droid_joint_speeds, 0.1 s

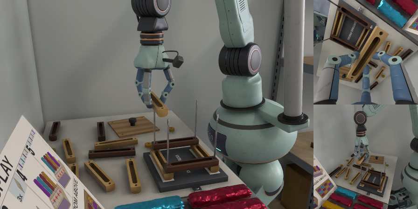R joints -29 6 111 -5 56 33, 353 195 226, -1 0 -100, 100 -1 -1, 33, tips 0 -25 146, 21 13 147, -21 13 146. Torso joints 248. Base. Camera 537 885 444, -26 -92 -31, -96 27 0

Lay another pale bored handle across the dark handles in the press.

[-0.06, -0.25, 0.42, -0.05, -0.42, 0.11, 0.87, 0.000, 0.000, 0.000, 0.000, 0.000, 0.000, 0.000, 0.000, 0.000, 0.000, 0.000, 0.000, 0.00]
